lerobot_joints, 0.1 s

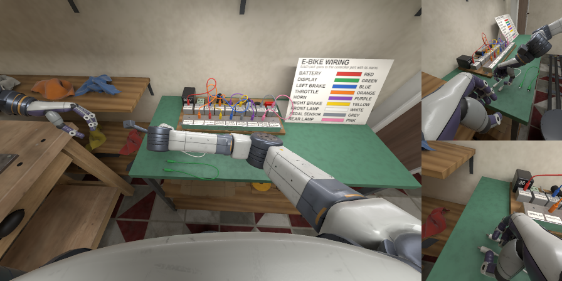R joints 60 -4 -81 89 18 -85 110, 520 205 42, 11 42 -90, 97 -25 0, 13, tips 18 27 106, 18 66 108, 7 44 74, -10 40 66, -21 39 59. L joints 77 79 -77 78 142 -84 -45, 466 407 180, -33 -44 -83, -63 76 -15, 24, tips 15 -28 124, 21 -66 125, 4 -66 125, -12 -67 122, -27 -69 109. Torso joints 674. Base. Camera 125 -4 538, 61 -3 -79, -5 -100 0
{"right_j1.pos": 60.2, "right_j2.pos": -4.1, "right_j3.pos": -80.9, "right_j4.pos": 88.7, "right_j5.pos": 17.9, "right_j6.pos": -84.6, "right_j7.pos": 109.6, "right_grip.pos": 13, "right_thumb_x.pos": 17.9, "right_thumb_y.pos": 27.3, "right_thumb_z.pos": 106.2, "right_index_x.pos": 17.6, "right_index_y.pos": 66.5, "right_index_z.pos": 108.1, "right_middle_x.pos": 6.5, "right_middle_y.pos": 43.7, "right_middle_z.pos": 73.9, "right_ring_x.pos": -9.8, "right_ring_y.pos": 40.3, "right_ring_z.pos": 65.7, "right_little_x.pos": -21.3, "right_little_y.pos": 39.1, "right_little_z.pos": 59.2, "left_j1.pos": 77.0, "left_j2.pos": 78.7, "left_j3.pos": -76.6, "left_j4.pos": 78.2, "left_j5.pos": 142.0, "left_j6.pos": -83.9, "left_j7.pos": -45.2, "left_grip.pos": 25, "left_thumb_x.pos": 15.1, "left_thumb_y.pos": -27.5, "left_thumb_z.pos": 124.4, "left_index_x.pos": 21.0, "left_index_y.pos": -66.1, "left_index_z.pos": 125.4, "left_middle_x.pos": 4.1, "left_middle_y.pos": -66.5, "left_middle_z.pos": 125.0, "left_ring_x.pos": -12.4, "left_ring_y.pos": -67.2, "left_ring_z.pos": 121.7, "left_little_x.pos": -27.4, "left_little_y.pos": -68.8, "left_little_z.pos": 109.3, "t1.pos": 674.1, "forward.pos": 0.0, "left.pos": 0.0, "turn_left.pos": 0.0}

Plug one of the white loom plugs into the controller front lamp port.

{"right_j1.pos": 61.9, "right_j2.pos": -3.7, "right_j3.pos": -86.5, "right_j4.pos": 86.7, "right_j5.pos": 19.3, "right_j6.pos": -80.6, "right_j7.pos": 114.3, "right_grip.pos": 14, "right_thumb_x.pos": 18.0, "right_thumb_y.pos": 27.6, "right_thumb_z.pos": 107.1, "right_index_x.pos": 17.7, "right_index_y.pos": 67.1, "right_index_z.pos": 107.8, "right_middle_x.pos": 6.5, "right_middle_y.pos": 43.7, "right_middle_z.pos": 74.1, "right_ring_x.pos": -9.8, "right_ring_y.pos": 40.2, "right_ring_z.pos": 65.4, "right_little_x.pos": -21.1, "right_little_y.pos": 39.2, "right_little_z.pos": 58.5, "left_j1.pos": 77.0, "left_j2.pos": 78.7, "left_j3.pos": -76.6, "left_j4.pos": 78.2, "left_j5.pos": 142.0, "left_j6.pos": -84.0, "left_j7.pos": -45.1, "left_grip.pos": 24, "left_thumb_x.pos": 15.2, "left_thumb_y.pos": -27.5, "left_thumb_z.pos": 124.4, "left_index_x.pos": 21.0, "left_index_y.pos": -66.4, "left_index_z.pos": 124.7, "left_middle_x.pos": 4.1, "left_middle_y.pos": -65.8, "left_middle_z.pos": 125.5, "left_ring_x.pos": -12.4, "left_ring_y.pos": -67.1, "left_ring_z.pos": 121.7, "left_little_x.pos": -27.3, "left_little_y.pos": -68.6, "left_little_z.pos": 109.3, "t1.pos": 673.2, "forward.pos": 0.0, "left.pos": -0.3, "turn_left.pos": 0.0}
